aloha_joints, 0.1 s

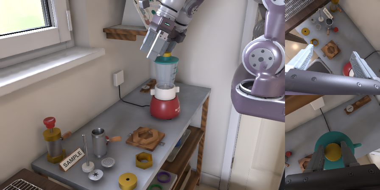R joints -29 15 6 117 133 -29 86, 456 -57 311, 47 -15 -87, -29 -96 0, 42. L joints -11 -6 17 116 -33 40 -106, 416 195 370, 36 28 -89, 63 -77 1, 94. Torso joints 733. Base. Camera 63 918 575, 42 -81 -41, -89 -46 -2
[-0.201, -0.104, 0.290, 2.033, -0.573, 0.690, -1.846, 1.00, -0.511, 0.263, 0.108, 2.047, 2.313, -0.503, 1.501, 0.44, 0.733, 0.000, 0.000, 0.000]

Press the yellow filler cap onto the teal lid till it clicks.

[-0.199, -0.101, 0.286, 2.028, -0.568, 0.695, -1.853, 1.00, -0.505, 0.284, 0.123, 2.045, 2.304, -0.482, 1.513, 0.34, 0.732, 0.000, 0.000, 0.000]
